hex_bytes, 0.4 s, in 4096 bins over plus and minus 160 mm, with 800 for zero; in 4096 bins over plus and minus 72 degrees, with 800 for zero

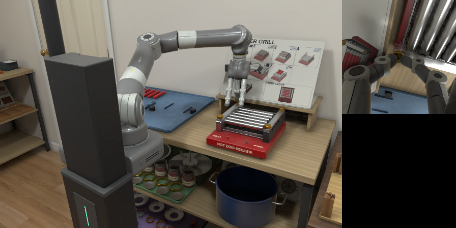R 299 484 1327, 4 100 5, -37 6 -93, 4, tips 0 -15 176, 30 122 159, 0 12 177, -30 122 159. Base. Camera 620, -2 39 92, 100 5 0

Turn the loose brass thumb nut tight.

7EB7F88028007FADAEF6D8008008008008008008007FF80E800800800800800800
